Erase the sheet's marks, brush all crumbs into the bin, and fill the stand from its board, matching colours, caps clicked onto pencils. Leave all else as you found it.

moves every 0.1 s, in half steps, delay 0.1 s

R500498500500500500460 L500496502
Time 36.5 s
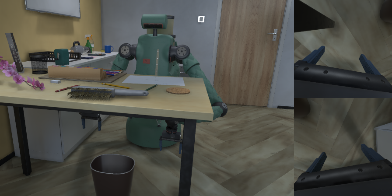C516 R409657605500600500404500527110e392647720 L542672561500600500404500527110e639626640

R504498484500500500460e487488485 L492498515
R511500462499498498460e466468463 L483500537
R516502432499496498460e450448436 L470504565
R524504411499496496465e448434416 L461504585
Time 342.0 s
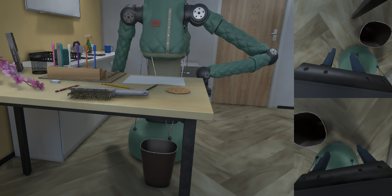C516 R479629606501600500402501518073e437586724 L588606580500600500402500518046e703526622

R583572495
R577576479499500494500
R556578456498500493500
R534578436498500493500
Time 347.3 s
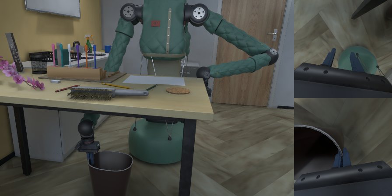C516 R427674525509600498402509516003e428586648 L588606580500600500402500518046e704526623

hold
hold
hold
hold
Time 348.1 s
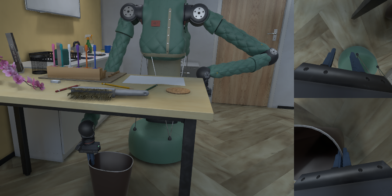C516 R429677526509600498402509519003e430587648 L588606580500600500402500518046e703526623

R505522505500502498540
R500512500500500498540
R500506502500500500540
R500500502500500502527
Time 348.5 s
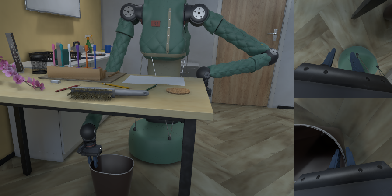C516 R430681527510599498403510520039e431587648 L588606580500600500402500518046e703526623

hold
hold
hold
hold
R498472500
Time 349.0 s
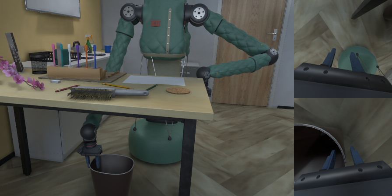C516 R430681527509600498402510520045e431587648 L588606580500600500402500518046e703526623

R500444502
R500416508
R506410520500500500540
R513420546500500500540
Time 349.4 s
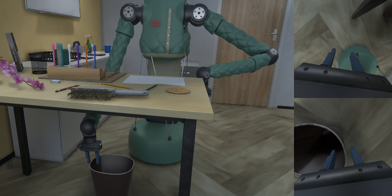C516 R430671528509600498402509520045e429587651 L588606580500600500402500518046e703526623

R523444575500500498540
R528468597500500498540
R531480602500500498533
R530486604
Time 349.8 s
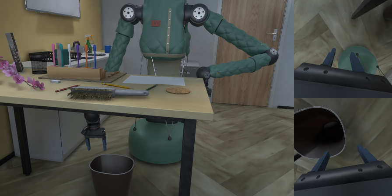C516 R435658543509600498402510520106e426589672 L588606580500600500402500518046e703526623

R529488602
R526490587
R521490567
R511494538
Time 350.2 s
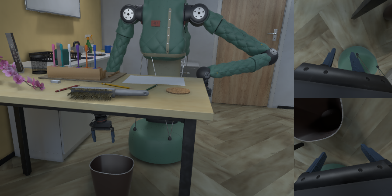C516 R441656562510600498403510520110e426589689 L588606580500600500402500518046e703526623

hold
R498498500
hold
hold
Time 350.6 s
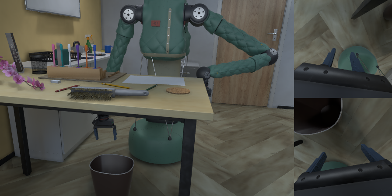C516 R441656565510599498403510520110e426589691 L588606580500600500402500518046e703526622

R500498502
hold
hold
hold
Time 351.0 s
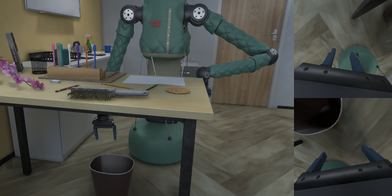C516 R441656565510599498403510520110e426589691 L588606580500600500402500518046e703526622

hold
hold
hold
hold
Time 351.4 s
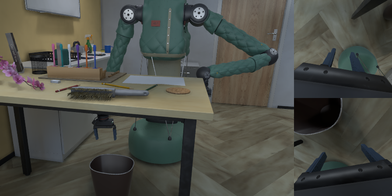C516 R441656565510599498403510520110e426589691 L588606580500600500402500518046e703526622

done
